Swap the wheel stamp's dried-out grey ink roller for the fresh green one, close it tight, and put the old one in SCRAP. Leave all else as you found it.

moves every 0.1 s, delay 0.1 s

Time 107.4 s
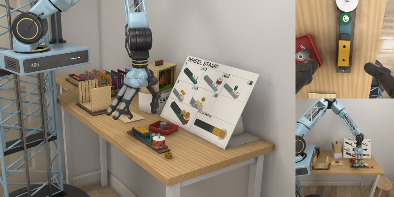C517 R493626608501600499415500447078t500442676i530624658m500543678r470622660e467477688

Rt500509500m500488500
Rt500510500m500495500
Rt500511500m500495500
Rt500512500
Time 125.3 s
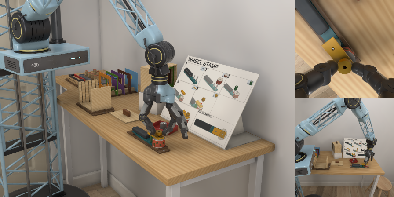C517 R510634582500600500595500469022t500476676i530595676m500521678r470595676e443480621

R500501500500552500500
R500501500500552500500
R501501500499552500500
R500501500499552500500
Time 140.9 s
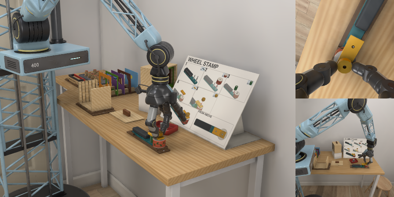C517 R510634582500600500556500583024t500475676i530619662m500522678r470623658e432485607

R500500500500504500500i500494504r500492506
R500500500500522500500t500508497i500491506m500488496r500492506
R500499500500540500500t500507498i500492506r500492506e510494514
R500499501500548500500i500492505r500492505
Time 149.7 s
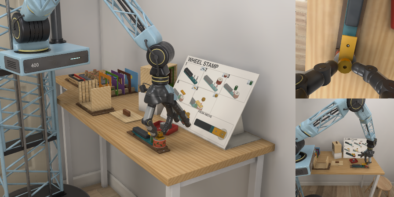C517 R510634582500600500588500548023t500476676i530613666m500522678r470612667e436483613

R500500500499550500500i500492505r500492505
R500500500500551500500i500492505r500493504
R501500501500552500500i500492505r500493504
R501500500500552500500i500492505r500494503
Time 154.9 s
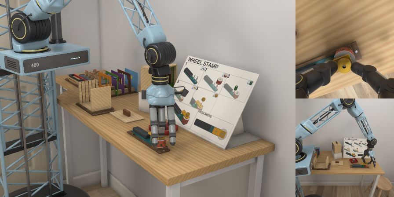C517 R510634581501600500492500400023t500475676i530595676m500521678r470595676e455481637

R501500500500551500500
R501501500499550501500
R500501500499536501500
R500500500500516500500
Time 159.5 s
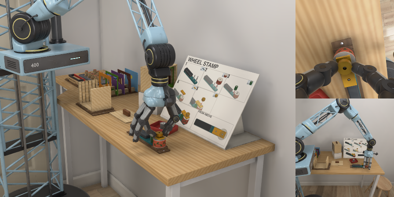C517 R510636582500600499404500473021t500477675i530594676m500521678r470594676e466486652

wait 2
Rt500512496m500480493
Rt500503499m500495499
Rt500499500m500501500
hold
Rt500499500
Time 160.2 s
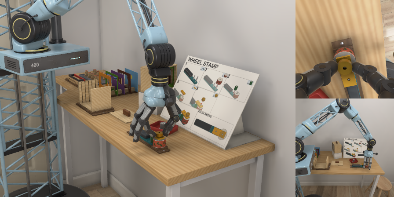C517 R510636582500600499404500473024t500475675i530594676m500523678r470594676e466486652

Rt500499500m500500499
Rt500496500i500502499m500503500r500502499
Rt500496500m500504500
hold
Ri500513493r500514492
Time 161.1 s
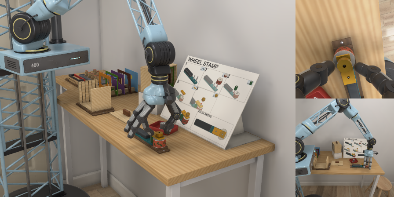C517 R510631582501600499404500473036t500469675i530617663m500529678r470614665e465483653

R487468510492500489500i500507495r500509493
R483469513490500487500r500505496e463455516
R483472512490500486500r500503498e458457510
R485476512491500488500e456463501
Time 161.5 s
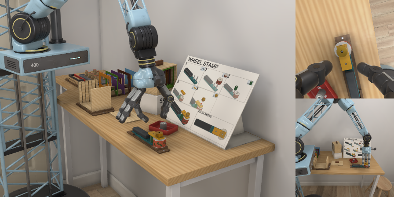C517 R504618587519597485405515472044t500465676i530624657m500533678r470624657e449464659

R487482508493500491500e464473496
R492488506495500493500e473482493
R495491505496500495500e475486490
R494490505496500495500e473487487
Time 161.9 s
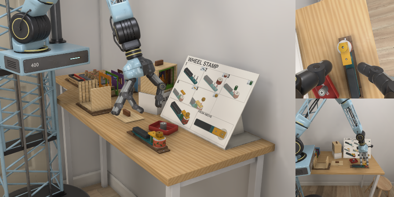C517 R500612589530592476407522470045t500465676i530624657m500533678r470625657e435454656

R493490505496500494500e470488483
R493490505497500495500
R494492504497500496500
R495492504497500495500e470494479
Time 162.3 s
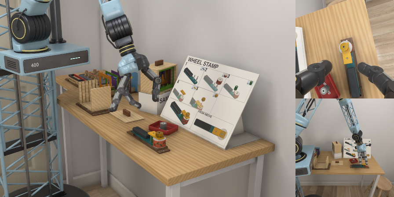C517 R497608592536588471409527469045t500465676i530624657m500533678r470625657e423450649

R495492503497500495500e472495480
R497494502
hold
hold
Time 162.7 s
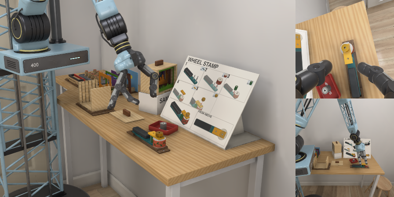C517 R496605592540586468410530468045t500465676i530624657m500533678r470625657e416448645

R500500500
hold
hold
hold
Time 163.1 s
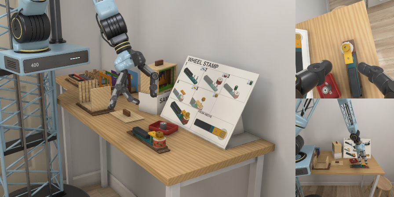C517 R496605592540586468410530468045t500465676i530624657m500533678r470625657e416448645

hold
hold
hold
hold
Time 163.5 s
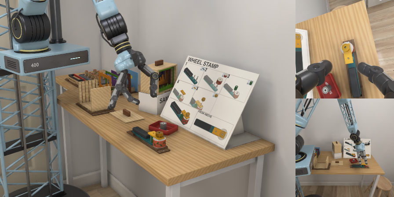C517 R496605592540586468410530468045t500465676i530624657m500533678r470625657e416448645

hold
hold
hold
hold
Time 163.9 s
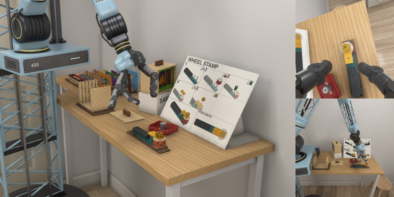C517 R496605592540586468410530468045t500465676i530624657m500533678r470625657e416448645

done
